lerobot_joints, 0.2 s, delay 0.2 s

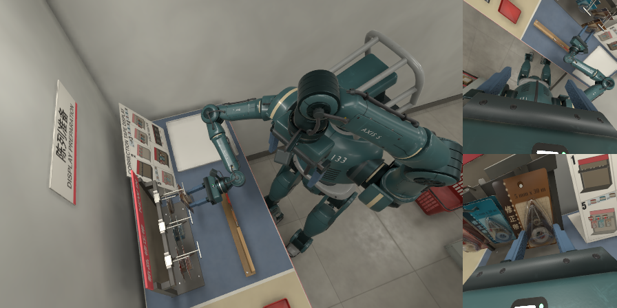R joints 63 50 -98 120 -16 -93 113, 516 -256 162, 91 -36 -23, -39 -92 -10, 52. L joints 158 2 -119 54 158 -115 49, 351 28 623, 0 0 -100, 0 -100 0, 110. Torso joints 445. Base. Camera 639 166 1106, -34 -43 -84, -77 64 -1
{"right_j1.pos": 62.7, "right_j2.pos": 50.2, "right_j3.pos": -98.4, "right_j4.pos": 119.9, "right_j5.pos": -16.3, "right_j6.pos": -93.0, "right_j7.pos": 112.8, "right_grip.pos": 48, "left_j1.pos": 158.3, "left_j2.pos": 2.1, "left_j3.pos": -118.8, "left_j4.pos": 53.6, "left_j5.pos": 157.9, "left_j6.pos": -115.5, "left_j7.pos": 49.3, "left_grip.pos": 100, "t1.pos": 444.9, "forward.pos": 0.0, "left.pos": 0.0, "turn_left.pos": 0.0}

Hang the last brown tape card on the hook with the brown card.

{"right_j1.pos": 62.3, "right_j2.pos": 49.8, "right_j3.pos": -98.0, "right_j4.pos": 116.5, "right_j5.pos": -16.4, "right_j6.pos": -90.0, "right_j7.pos": 113.5, "right_grip.pos": 46, "left_j1.pos": 158.3, "left_j2.pos": 2.1, "left_j3.pos": -118.8, "left_j4.pos": 53.6, "left_j5.pos": 157.9, "left_j6.pos": -115.5, "left_j7.pos": 49.3, "left_grip.pos": 100, "t1.pos": 444.9, "forward.pos": -0.1, "left.pos": 0.0, "turn_left.pos": 0.0}
